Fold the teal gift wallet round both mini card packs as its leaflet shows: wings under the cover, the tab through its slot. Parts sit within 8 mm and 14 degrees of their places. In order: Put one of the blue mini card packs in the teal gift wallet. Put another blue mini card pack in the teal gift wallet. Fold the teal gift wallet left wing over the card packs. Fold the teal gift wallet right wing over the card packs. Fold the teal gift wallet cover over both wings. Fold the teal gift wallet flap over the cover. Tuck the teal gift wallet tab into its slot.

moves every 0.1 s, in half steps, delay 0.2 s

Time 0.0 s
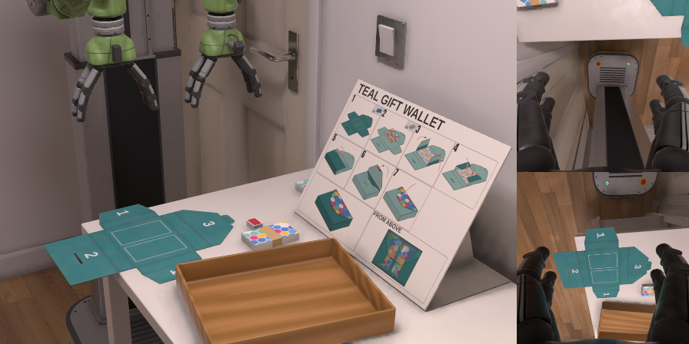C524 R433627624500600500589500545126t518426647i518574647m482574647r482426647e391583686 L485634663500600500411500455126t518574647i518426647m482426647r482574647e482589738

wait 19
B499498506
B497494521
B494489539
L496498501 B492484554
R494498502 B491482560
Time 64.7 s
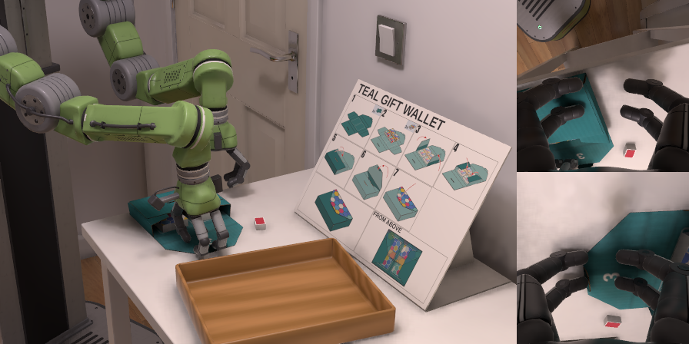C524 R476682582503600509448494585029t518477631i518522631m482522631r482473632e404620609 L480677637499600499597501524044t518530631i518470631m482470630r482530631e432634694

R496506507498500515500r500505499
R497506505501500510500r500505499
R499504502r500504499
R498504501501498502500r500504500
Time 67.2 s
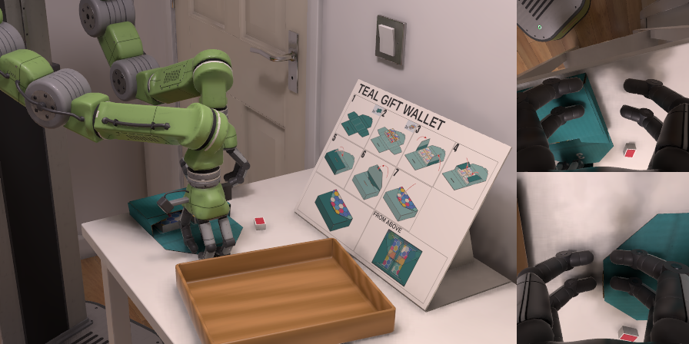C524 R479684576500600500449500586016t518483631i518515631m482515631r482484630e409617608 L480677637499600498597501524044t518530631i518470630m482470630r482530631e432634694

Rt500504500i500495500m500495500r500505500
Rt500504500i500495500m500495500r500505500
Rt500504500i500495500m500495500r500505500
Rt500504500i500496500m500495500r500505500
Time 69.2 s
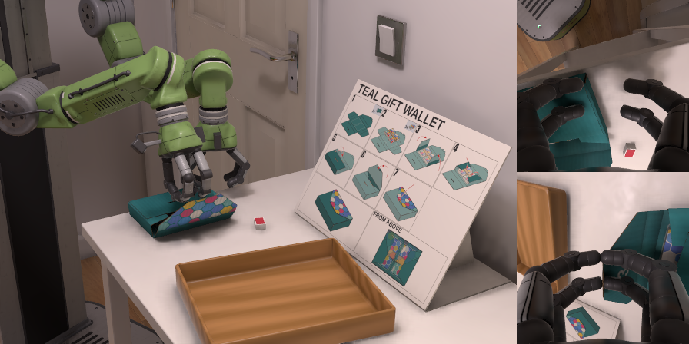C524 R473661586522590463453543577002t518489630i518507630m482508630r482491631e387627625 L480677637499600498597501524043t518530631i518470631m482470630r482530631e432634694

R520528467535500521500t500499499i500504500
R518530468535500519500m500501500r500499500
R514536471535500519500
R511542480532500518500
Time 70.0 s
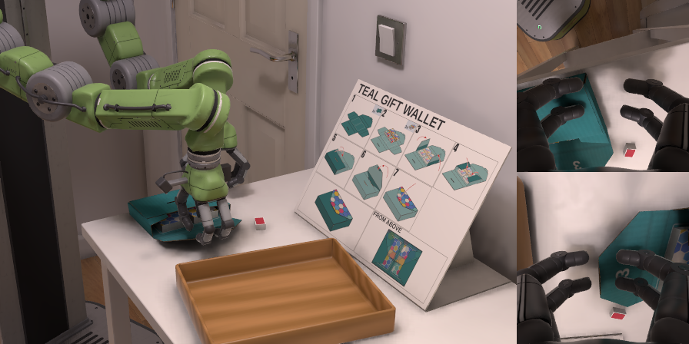C524 R478676578494599509449489585029t518478631i518523631m482522630r482478630e412613606 L480677637499600498597501524044t518530631i518470631m482470630r482530631e432634694

R482506530
R481480537498500499500
R484456538493500496500e466510533 Le498506501
R482444539490500495500
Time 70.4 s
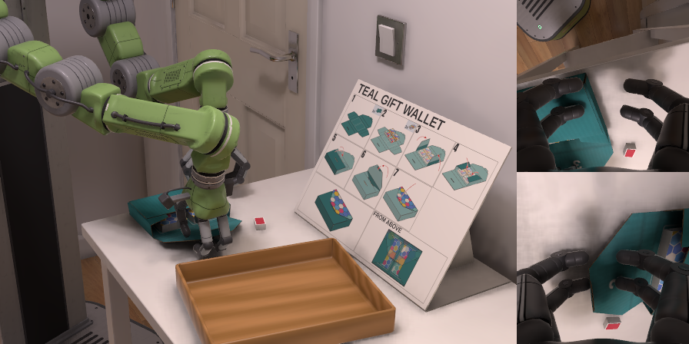C524 R476680582487597522450474583029t518478631i518523631m482522630r482478630e415610603 L480677637499600498597501524044t518530631i518470631m482470630r482530631e432634695

R477444542490500493500
R472450548488500493500
R468458555488500495500
R464470562488500495500
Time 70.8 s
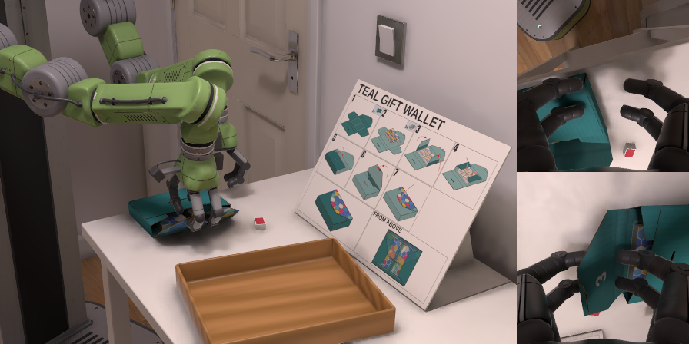C524 R472670590491598516449482584029t518478631i518523631m482522630r482477631e407613610 L480677637499600498597501524044t518530631i518470631m482470630r482530631e432635694

R461480565488500495500
R462494563490500495500
R468506555493500496500
R473516545493500498500 Li500503500
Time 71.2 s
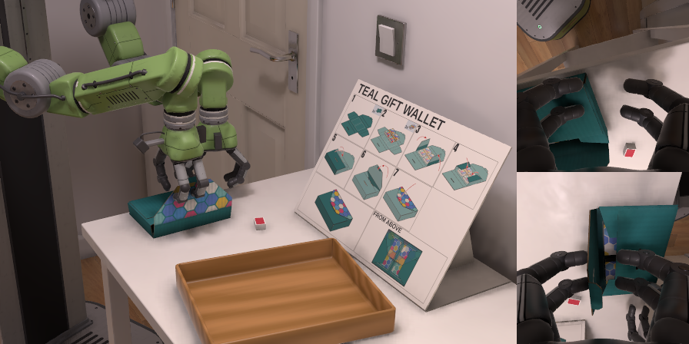C524 R465664601497600506449493585029t518478631i518523631m482522630r482477631e395616620 L480677637499600498597501524044t518530631i518470631m482470630r482530631e432635694

R478520538493500498500 Lm500490506
R486514523
Rt500501499
R501500502500500500500
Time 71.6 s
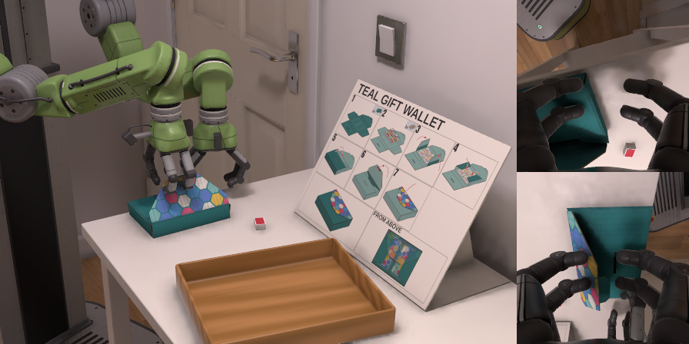C524 R459666611500600500449500586030t518477631i518523631m482522630r482477631e386621625 L480677637499600498597501524044t518530631i518470631m482470630r482530631e432635694

hold
hold
hold
hold
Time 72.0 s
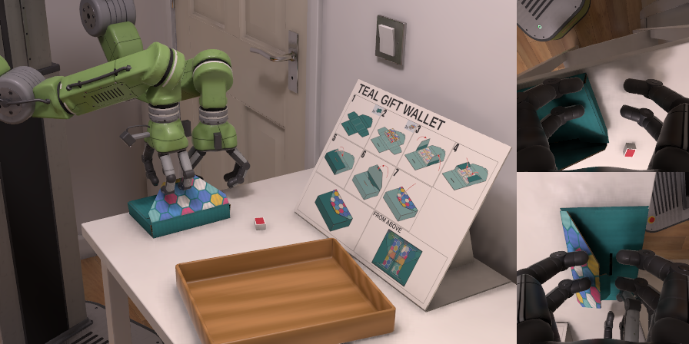C524 R459667612500600500449500586029t518477630i518523631m482522630r482477630e385621626 L480677637499600498597501524043t518530631i518470631m482470630r482530631e432635694

R500502500
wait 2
Li500502500
Rr500501500
hold
R498508507498500499500
R494518514493502496500t500500501
R490526517490502493500
R492528515488502493500
R497526505488500493500
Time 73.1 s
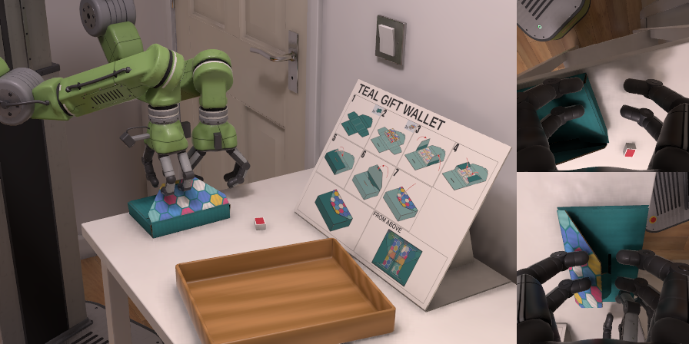C524 R458668613501600498449503586029t518478630i518523631m482522630r482478630e383623627 L480677637499600498597501524043t518530631i518470631m482470630r482530631e432635694

R505520490490500495500
R510516483493500496500r500499500
R510512483
R505510490
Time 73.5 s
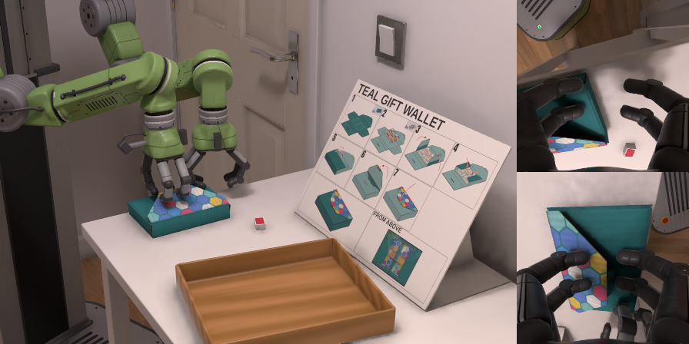C524 R458673614506599489450512586029t518478631i518523631m482522630r482478630e379627628 L480677637499600498597501524043t518530631i518470631m482470630r482530631e432635694

R503508495
R499506498
R499506498t500499501r500499501
R500506500502500499500
